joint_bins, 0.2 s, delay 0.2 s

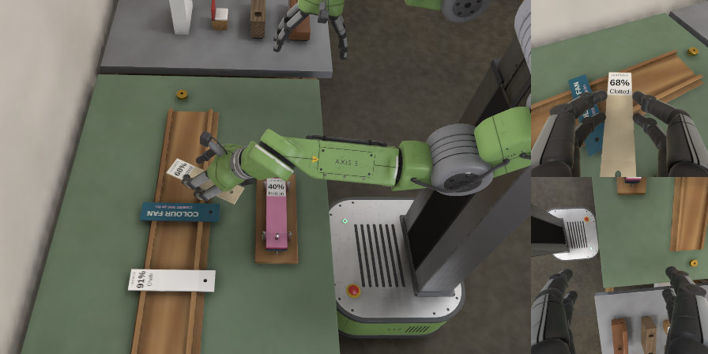R joints -2 -60 86 96 119 156 120, 344 -168 212, 10 9 -99, 99 -5 9, 126, tips 18 -74 147, 18 74 147, -18 74 147, -18 -74 147. L joints -4 -28 62 60 37 -64 78, 583 93 85, 61 -32 -73, -47 -88 0, 34, tips 18 25 146, 18 -25 147, -18 -28 147, -18 28 147. Torso joints 765. Base. Camera 476 651 931, -3 -55 -84, -100 2 3

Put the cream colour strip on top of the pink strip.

128 128 128 128 128 128 128 255 128 128 128 128 128 128 128 128 128 128 128 128 142 129 128 127 157 102 97 70 128 128 128 128 128 128 128 129 128 128 126 127 128 128 128 128
